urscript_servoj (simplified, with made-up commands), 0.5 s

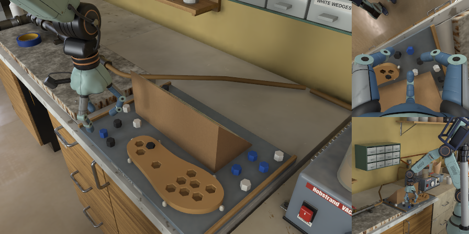R joints -9 12 115 -2 45 -8, 405 64 81, 0 -1 -100, 95 31 0, 58, tips 0 -46 147, 28 16 134, -29 17 136. Torso joints 271. Base. Camera 17 -454 554, 64 46 -62, 57 -82 -2
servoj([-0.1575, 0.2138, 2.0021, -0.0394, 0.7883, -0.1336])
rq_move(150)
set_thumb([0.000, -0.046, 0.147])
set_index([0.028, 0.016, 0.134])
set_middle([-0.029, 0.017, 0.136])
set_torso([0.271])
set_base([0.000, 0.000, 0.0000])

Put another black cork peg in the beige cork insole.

servoj([-0.1546, 0.2282, 2.0085, -0.0398, 0.7672, -0.1268])
rq_move(196)
set_thumb([0.000, -0.026, 0.133])
set_index([0.020, 0.012, 0.132])
set_middle([-0.021, 0.012, 0.133])
